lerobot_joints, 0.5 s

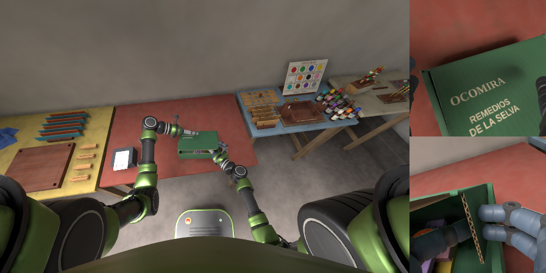R joints -11 -18 97 96 -35 6, 530 -81 106, 95 11 -28, 6 -98 -17, 0, tips 0 -7 126, 12 9 129, -12 11 130. L joints 5 11 89 65 -95 60, 598 98 137, 43 -44 -78, -42 -87 26, 126, tips 0 75 146, 12 -74 147, -12 -74 147. Torso joints 670. Base. Camera 101 -1 881, 52 -1 -85, -2 -100 0
{"right_j1.pos": -11.0, "right_j2.pos": -18.4, "right_j3.pos": 96.6, "right_j4.pos": 96.0, "right_j5.pos": -34.9, "right_j6.pos": 6.4, "right_grip.pos": 0, "right_thumb_x.pos": 0.0, "right_thumb_y.pos": -6.9, "right_thumb_z.pos": 126.4, "right_index_x.pos": 11.5, "right_index_y.pos": 8.8, "right_index_z.pos": 129.4, "right_middle_x.pos": -11.5, "right_middle_y.pos": 10.7, "right_middle_z.pos": 130.3, "left_j1.pos": 4.9, "left_j2.pos": 10.8, "left_j3.pos": 89.4, "left_j4.pos": 64.9, "left_j5.pos": -95.0, "left_j6.pos": 60.1, "left_grip.pos": 100, "left_thumb_x.pos": 0.0, "left_thumb_y.pos": 75.1, "left_thumb_z.pos": 145.9, "left_index_x.pos": 11.5, "left_index_y.pos": -74.0, "left_index_z.pos": 146.7, "left_middle_x.pos": -11.5, "left_middle_y.pos": -73.8, "left_middle_z.pos": 146.8, "t1.pos": 670.2, "forward.pos": 0.0, "left.pos": 0.0, "turn_left.pos": 0.0}

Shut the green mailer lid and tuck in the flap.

{"right_j1.pos": -10.8, "right_j2.pos": -18.3, "right_j3.pos": 96.4, "right_j4.pos": 96.2, "right_j5.pos": -35.3, "right_j6.pos": 6.3, "right_grip.pos": 0, "right_thumb_x.pos": 0.0, "right_thumb_y.pos": -0.6, "right_thumb_z.pos": 122.6, "right_index_x.pos": 11.5, "right_index_y.pos": 3.9, "right_index_z.pos": 126.6, "right_middle_x.pos": -11.5, "right_middle_y.pos": 3.9, "right_middle_z.pos": 126.5, "left_j1.pos": -3.1, "left_j2.pos": 29.1, "left_j3.pos": 63.6, "left_j4.pos": 64.6, "left_j5.pos": -104.8, "left_j6.pos": 67.3, "left_grip.pos": 100, "left_thumb_x.pos": 0.0, "left_thumb_y.pos": 74.1, "left_thumb_z.pos": 146.1, "left_index_x.pos": 11.5, "left_index_y.pos": -73.1, "left_index_z.pos": 146.8, "left_middle_x.pos": -11.5, "left_middle_y.pos": -74.3, "left_middle_z.pos": 147.0, "t1.pos": 670.1, "forward.pos": 0.1, "left.pos": 0.0, "turn_left.pos": 0.0}
